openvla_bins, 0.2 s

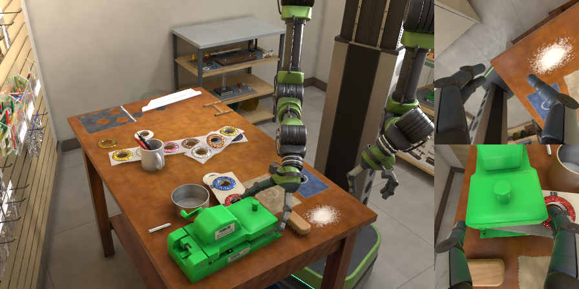R 131 189 1153, -59 81 4, -56 -44 70, 126, tips 0 -78 144, 12 77 145, -12 80 143. L 443 136 1178, -1 85 53, -99 -7 9, 70, tips 0 44 144, 12 -43 145, -12 -43 145. Base. Camera 827, 1 -85 -53

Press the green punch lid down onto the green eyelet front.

127 124 125 133 132 122 255 128 128 128 128 128 128 128 128 128 128 128 128 128 128 128 141 128 128 128 128 128 128 128 128 128 128 128 128
